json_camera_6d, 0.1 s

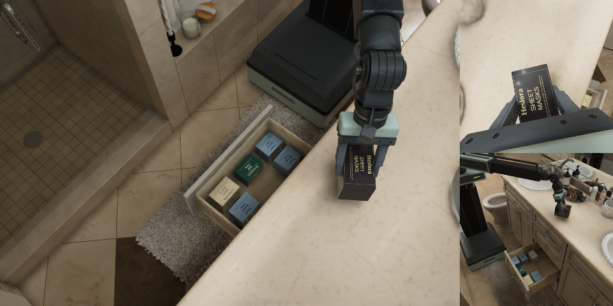R 278 36 958, 2 72 70, -99 -5 9, 66. Camera 1576, -6 -43 -90
{"arm": {"position": [0.278, 0.036, 0.958], "rotation": [-0.102, 0.695, -0.711, -0.994, -0.054, 0.090], "gripper": 0.066}}

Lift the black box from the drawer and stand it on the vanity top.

{"arm": {"position": [0.278, 0.039, 0.964], "rotation": [-0.103, 0.696, -0.711, -0.994, -0.054, 0.091], "gripper": 0.056}}
